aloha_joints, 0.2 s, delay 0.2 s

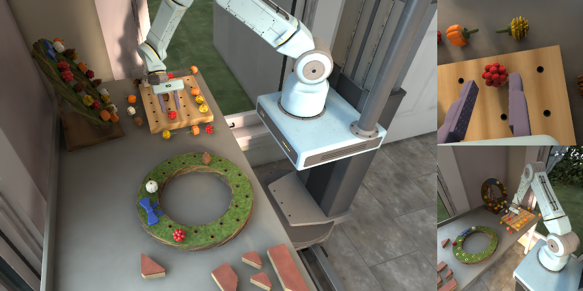R joints 25 48 -5 102 24 75 6, 518 -122 61, 0 67 -74, 100 0 0, 38. Torso joints 509. Base. Camera 644 758 724, -25 -68 -69, -94 34 0
[0.442, 0.839, -0.088, 1.778, 0.420, 1.313, 0.111, 0.53, 0.509, 0.000, 0.000, 0.000]

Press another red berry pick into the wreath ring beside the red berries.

[0.425, 0.860, -0.080, 1.803, 0.467, 1.262, 0.105, 0.53, 0.509, 0.000, 0.000, 0.000]
